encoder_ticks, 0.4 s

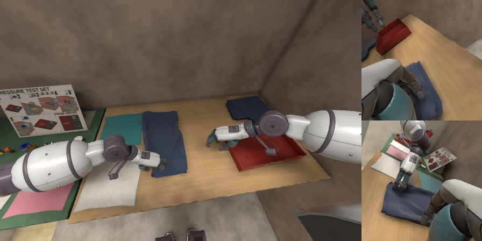R joints 63 83 -73 134 96 -31 -37, 421 -208 157, 5 20 -98, 31 93 20, 23, tips 21 27 153, 22 89 155, 9 54 92. L joints 63 61 -82 128 71 -45 -29, 395 106 32, 1 0 -100, 0 100 0, 49, tips 21 -24 153, 30 -94 155, 6 -92 154. Torso joints 525. Base. Camera 158 -9 695, 64 -7 -77, -12 -99 0
2763,2993,1214,3568,3146,1697,1623,23,21,27,153,22,89,155,9,54,92,2764,2740,1111,3503,2861,1531,1716,49,21,-24,153,30,-94,155,6,-92,154,525,0,0,2048

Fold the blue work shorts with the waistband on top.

2763,2992,1214,3568,3146,1697,1623,24,21,27,153,22,88,155,9,54,93,2760,2771,1116,3509,2897,1547,1677,48,21,-24,153,29,-93,155,6,-92,155,525,0,0,2048
